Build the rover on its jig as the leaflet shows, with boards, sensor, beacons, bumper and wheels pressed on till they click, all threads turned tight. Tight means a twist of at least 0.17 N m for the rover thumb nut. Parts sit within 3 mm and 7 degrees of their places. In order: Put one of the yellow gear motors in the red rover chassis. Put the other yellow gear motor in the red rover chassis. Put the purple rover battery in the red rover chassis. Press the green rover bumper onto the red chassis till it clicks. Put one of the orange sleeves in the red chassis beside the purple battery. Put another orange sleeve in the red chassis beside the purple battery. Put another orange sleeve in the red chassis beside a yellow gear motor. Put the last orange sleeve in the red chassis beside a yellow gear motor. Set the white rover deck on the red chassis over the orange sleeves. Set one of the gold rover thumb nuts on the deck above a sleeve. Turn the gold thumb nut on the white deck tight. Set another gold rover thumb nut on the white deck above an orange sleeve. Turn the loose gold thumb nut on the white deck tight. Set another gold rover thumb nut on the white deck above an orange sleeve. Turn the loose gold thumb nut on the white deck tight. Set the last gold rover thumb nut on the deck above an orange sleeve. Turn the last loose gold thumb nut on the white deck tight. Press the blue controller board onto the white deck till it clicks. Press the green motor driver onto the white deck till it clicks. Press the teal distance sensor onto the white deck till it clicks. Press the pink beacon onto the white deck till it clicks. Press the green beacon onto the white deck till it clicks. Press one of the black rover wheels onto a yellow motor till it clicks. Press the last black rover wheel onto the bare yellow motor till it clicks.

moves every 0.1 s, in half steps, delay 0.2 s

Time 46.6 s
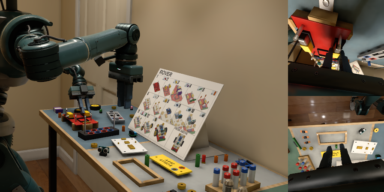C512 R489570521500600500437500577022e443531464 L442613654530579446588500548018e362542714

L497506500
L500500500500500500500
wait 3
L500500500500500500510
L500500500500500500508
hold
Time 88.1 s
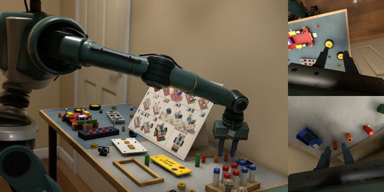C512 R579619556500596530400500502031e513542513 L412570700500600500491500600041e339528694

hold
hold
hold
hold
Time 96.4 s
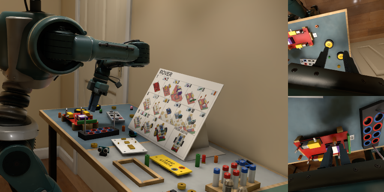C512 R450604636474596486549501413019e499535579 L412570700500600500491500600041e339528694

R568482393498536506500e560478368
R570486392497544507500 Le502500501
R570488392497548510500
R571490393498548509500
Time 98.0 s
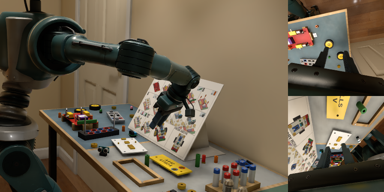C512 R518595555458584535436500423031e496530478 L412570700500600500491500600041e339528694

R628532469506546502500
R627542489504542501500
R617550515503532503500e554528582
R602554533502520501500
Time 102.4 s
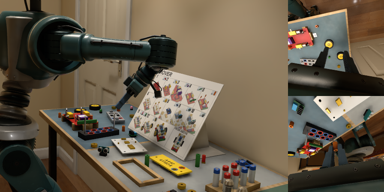C512 R478588592439579501498500400012e515528514 L412570700500600500491500600041e339528694

R403524581502458501500 Le499500502
R403524581500462500500
R405526580501466498500
R409530578501472498500
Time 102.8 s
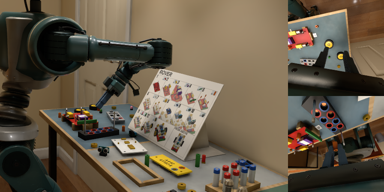C512 R457593610441578481530500405012e515531547 L412570700500600500491500600041e339528694

R415530573502480501500
R434526560502488501500
R455520543
R477512522
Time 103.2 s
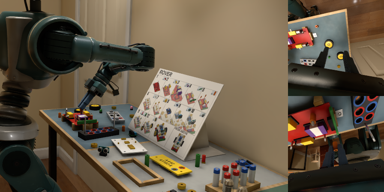C512 R438599626445578470548500412012e502538574 L412570700500600500491500600041e339528694

R494504508500500500500
hold
R500500500
hold
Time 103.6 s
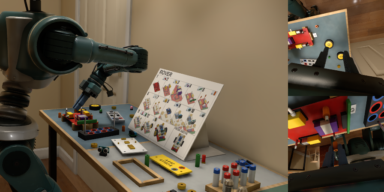C512 R433601630446578470549500413012e496541581 L412570700500600500491500600041e339528694

R498506499
R498510496
R497510497
R500508500
R500510500
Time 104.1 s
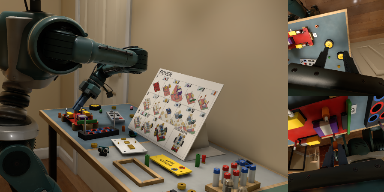C512 R433603629446578470549500413012e496541581 L412570700500600500491500600041e339528694

R500510500
R500506500
hold
hold
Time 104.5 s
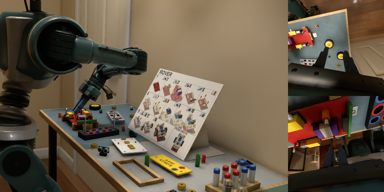C512 R433604630446578470549500413012e496542581 L412570700500600500491500600041e339528694

R502504501499500504500
R502506501497500507500
R500508500497500497500
R497506500499500486500
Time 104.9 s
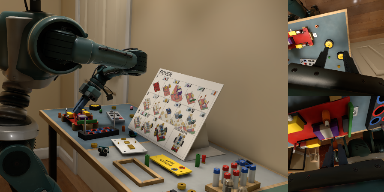C512 R433605630444577470548501413012e496543581 L412570700500600500491500600041e339528694

R498504499508500491500
R500504497513500503500
R503508497505500507500
R502514501493500505500
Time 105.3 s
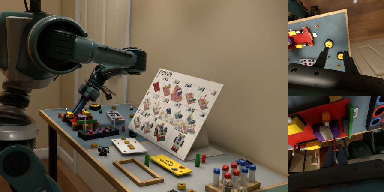C512 R433606629448580471549501413012e495542582 L412570700500600500491500600041e339528694

R500518503
R499520502498500499500e492502509
R500518500
R500512500
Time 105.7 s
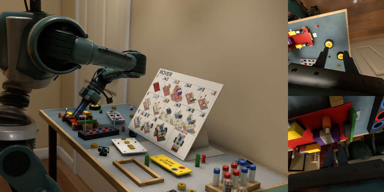C512 R433609630445578470549501413012e495545581 L412570700500600500491500600041e339528694

R500506500
hold
hold
R500500500500500500510
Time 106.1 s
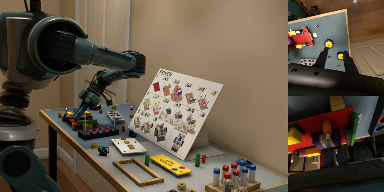C512 R433612630446579470548500412012e495545581 L412570700500600500491500600041e339528694

R500500500500500500508
hold
hold
R500498500
R500484500
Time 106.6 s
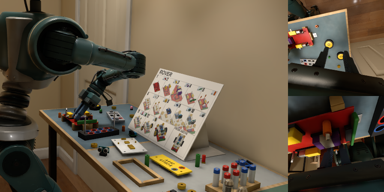C512 R433612630446579470548500412020e495545581 L412570700500600500491500600041e339528694

R500468500
R500462500
R500466500
R500480500
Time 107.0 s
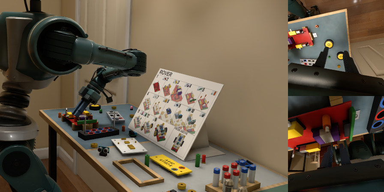C512 R433607630446579471548500412020e495544581 L412570700500600500491500600041e339528694

hold
hold
hold
R500468500
R500432500
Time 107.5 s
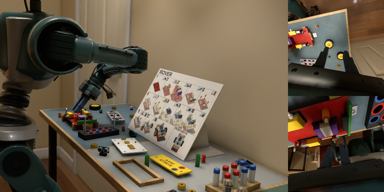C512 R433604630446579471548500412020e496541581 L412570700500600500491500600041e339528694

R500398500
R501380496
R512376482501504498500e524428473 Le499500502
R527388460503510497500e538426446
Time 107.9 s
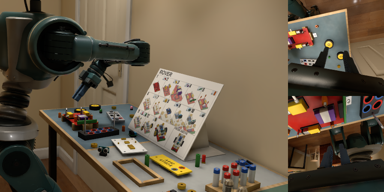C512 R433587629446579471548501412020e498535580 L412570700500600500491500600041e339528694

R548422431503526490500
R564460411505540484500
R572486399505544484500
R575498394504542483500
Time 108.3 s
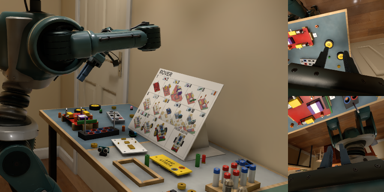C512 R440567619448583480536500407020e506520569 L412570700500600499491501600041e339528694

R577504392501542483500e519472336
R577504392499542482500
R578504391499540482500
R578504391497540482500
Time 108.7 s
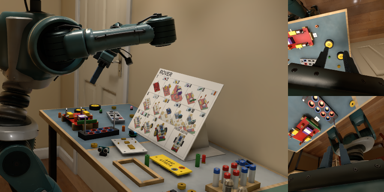C512 R457566596455589499505501400020e515512534 L412570700500600499491501600041e339528694

R578504391494542482500e448508342
R579504389494542482500
R578504388494540482500
R579504386491540482500
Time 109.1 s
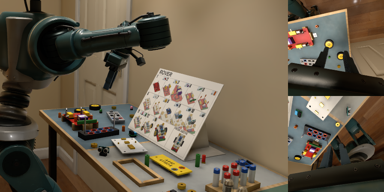C512 R473567573469595509474501403020e508513498 L412570700500600499491501600041e339528694

R579502386488540483500
R580502385487542484500
R580502385487542484500
R579504384486542486500
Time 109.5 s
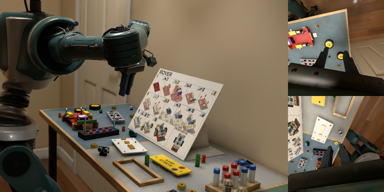C512 R490567549484598511447501415020e489522471 L412570700500600500491500600041e339528694

R576504387484540487500
R570504394486536489500e451526481
R553512419488526493500e467520486
R534522448491518495500e479510491
